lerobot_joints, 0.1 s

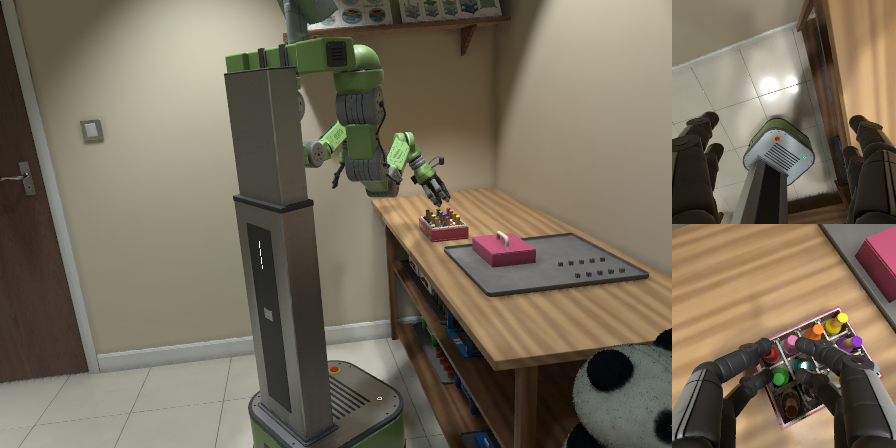R joints -30 7 41 64 17 -136 -143, 560 -72 118, 30 -45 -84, -84 -55 -1, 22, tips 18 -19 147, 18 19 147, -18 19 146, -18 -19 147. L joints 20 -18 89 40 123 145 -129, 474 343 146, 0 0 -100, 62 -79 0, 126, tips 18 74 147, 18 -74 147, -18 -74 147, -18 74 147. Torso joints 665. Base. Camera -867 -1296 581, 58 77 -27, 78 -62 -8
{"right_j1.pos": -30.5, "right_j2.pos": 7.3, "right_j3.pos": 40.7, "right_j4.pos": 64.1, "right_j5.pos": 16.6, "right_j6.pos": -135.6, "right_j7.pos": -143.4, "right_grip.pos": 18, "right_thumb_x.pos": 18.3, "right_thumb_y.pos": -19.2, "right_thumb_z.pos": 146.7, "right_index_x.pos": 18.4, "right_index_y.pos": 19.2, "right_index_z.pos": 146.6, "right_middle_x.pos": -18.4, "right_middle_y.pos": 19.3, "right_middle_z.pos": 146.3, "right_ring_x.pos": -18.4, "right_ring_y.pos": -19.4, "right_ring_z.pos": 146.6, "left_j1.pos": 20.3, "left_j2.pos": -17.8, "left_j3.pos": 89.1, "left_j4.pos": 40.0, "left_j5.pos": 122.6, "left_j6.pos": 144.6, "left_j7.pos": -129.5, "left_grip.pos": 100, "left_thumb_x.pos": 18.4, "left_thumb_y.pos": 74.0, "left_thumb_z.pos": 146.6, "left_index_x.pos": 18.4, "left_index_y.pos": -74.1, "left_index_z.pos": 146.5, "left_middle_x.pos": -18.4, "left_middle_y.pos": -74.1, "left_middle_z.pos": 146.5, "left_ring_x.pos": -18.4, "left_ring_y.pos": 74.1, "left_ring_z.pos": 146.5, "t1.pos": 665.2, "forward.pos": 0.0, "left.pos": 0.0, "turn_left.pos": 0.0}

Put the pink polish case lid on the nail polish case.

{"right_j1.pos": -25.2, "right_j2.pos": 4.5, "right_j3.pos": 47.1, "right_j4.pos": 63.0, "right_j5.pos": 26.3, "right_j6.pos": -144.3, "right_j7.pos": -135.0, "right_grip.pos": 18, "right_thumb_x.pos": 18.3, "right_thumb_y.pos": -19.0, "right_thumb_z.pos": 146.7, "right_index_x.pos": 18.4, "right_index_y.pos": 19.3, "right_index_z.pos": 146.6, "right_middle_x.pos": -18.4, "right_middle_y.pos": 19.2, "right_middle_z.pos": 146.4, "right_ring_x.pos": -18.4, "right_ring_y.pos": -19.3, "right_ring_z.pos": 146.5, "left_j1.pos": 20.2, "left_j2.pos": -17.8, "left_j3.pos": 89.1, "left_j4.pos": 40.0, "left_j5.pos": 122.5, "left_j6.pos": 144.7, "left_j7.pos": -129.5, "left_grip.pos": 100, "left_thumb_x.pos": 18.4, "left_thumb_y.pos": 74.0, "left_thumb_z.pos": 146.6, "left_index_x.pos": 18.4, "left_index_y.pos": -74.1, "left_index_z.pos": 146.5, "left_middle_x.pos": -18.4, "left_middle_y.pos": -74.1, "left_middle_z.pos": 146.5, "left_ring_x.pos": -18.4, "left_ring_y.pos": 74.1, "left_ring_z.pos": 146.5, "t1.pos": 665.2, "forward.pos": -0.1, "left.pos": -0.2, "turn_left.pos": 0.0}
